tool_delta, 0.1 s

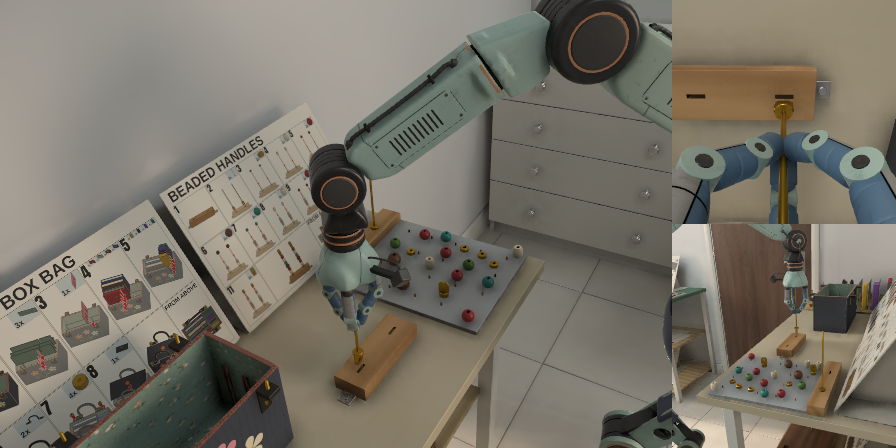R -41 672 728, 1 100 0, -90 1 -43, 0, tips 0 -8 147, 6 4 146, -8 4 146. Base. Camera 1610, -6 56 83, 99 10 0

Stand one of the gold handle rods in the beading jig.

R501500504500500501500t500509495i490494494m510493493 B500500500
